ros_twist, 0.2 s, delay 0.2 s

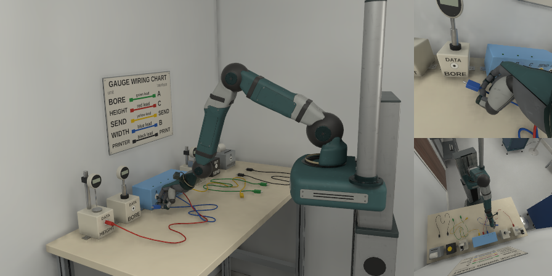R 655 4 32, 33 42 -85, 79 -62 0, 0, tips 17 39 106, 19 54 107, 7 44 67. Base. Camera 9 1314 626, 32 -92 -22, -95 -32 -3

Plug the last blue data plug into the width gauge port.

twist: {linear: {x: 0.000, y: -0.001, z: 0.006}, angular: {x: 0.00, y: 0.00, z: 0.00}}
gripper: {position: 0.000}
thumb: {thumb_x: 0.000, thumb_y: 0.000, thumb_z: 0.000}
index: {index_x: 0.000, index_y: 0.000, index_z: 0.000}
middle: {middle_x: 0.000, middle_y: 0.000, middle_z: 0.000}
cmd_vel: {linear: {x: 0.000, y: 0.000}, angular: {z: 0.00}}
